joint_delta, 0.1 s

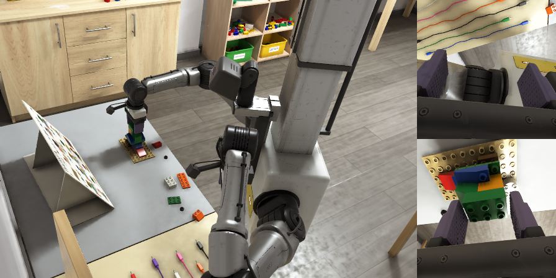R joints 79 68 -82 100 86 -89 2, 502 -421 109, 0 0 -100, 51 -86 0, 57. L joints 128 54 -63 136 149 -108 98, 200 221 427, 1 1 -100, 1 -100 -1, 94. Torso joints 200. Base. Camera 351 903 1182, -9 -76 -64, -99 2 11

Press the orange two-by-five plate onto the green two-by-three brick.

R508501505500505489499500 L499500500501499501500500 B500500500
